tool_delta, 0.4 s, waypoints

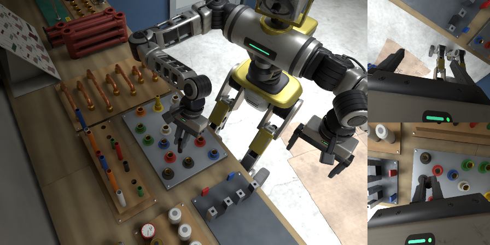R 17 750 474, -19 95 -24, -79 0 61, 14. L 357 639 361, 0 100 0, -75 0 66, 110. Base. Camera 1682, 3 81 59, 100 -4 0

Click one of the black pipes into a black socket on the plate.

R487468516500500500486 L500500500 B500500500
